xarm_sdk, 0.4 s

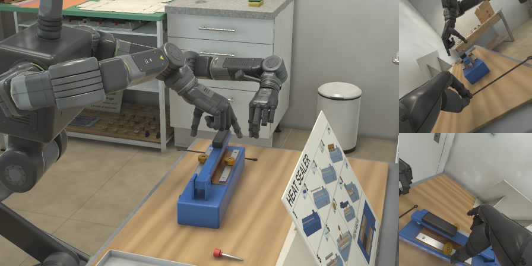R 529 -124 166, 7 9 -99, 99 -9 6, 72, tips 15 -12 123, 15 106 124, 6 43 75, -10 40 66, -21 39 59. L 603 119 69, -6 -37 -93, 15 91 -38, 0, tips 13 -42 123, 23 -47 125, 6 -53 125, -10 -42 60, -22 -41 54. Base. Camera 736 -1506 753, -16 91 -39, 98 17 -1
right.set_servo_cartesian([529.0, -124.4, 166.4, 176.4, -5.5, 85.2])
right.set_gripper_position(633)
right.move_thumb(15.0, -12.0, 122.9)
right.move_index(15.4, 105.7, 123.7)
right.move_middle(6.3, 43.3, 75.0)
right.move_ring(-9.9, 39.9, 65.6)
right.move_little(-21.1, 38.8, 59.3)
left.set_servo_cartesian([603.2, 119.2, 69.2, -157.8, -0.3, 170.9])
left.set_gripper_position(0)
left.move_thumb(12.7, -42.0, 123.5)
left.move_index(23.4, -47.3, 124.7)
left.move_middle(6.0, -52.6, 124.8)
left.move_ring(-10.2, -41.6, 60.2)
left.move_little(-21.7, -40.5, 54.5)
base.move(0.0, 0.0, 0.0)

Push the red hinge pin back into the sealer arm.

right.set_servo_cartesian([537.7, -182.9, 167.2, 176.8, -4.4, 67.1])
right.set_gripper_position(418)
right.move_thumb(15.1, 6.7, 124.5)
right.move_index(15.4, 91.1, 125.2)
right.move_middle(6.3, 43.3, 74.1)
right.move_ring(-9.9, 39.8, 65.6)
right.move_little(-20.7, 38.8, 59.3)
left.set_servo_cartesian([603.3, 119.2, 69.2, -157.8, -0.3, 170.9])
left.move_thumb(13.7, -45.5, 122.4)
left.move_index(24.5, -49.5, 124.7)
left.move_middle(5.9, -51.8, 124.0)
left.move_ring(-10.3, -41.5, 59.4)
left.move_little(-20.7, -40.6, 54.0)
base.move(-0.1, 0.0, 0.0)
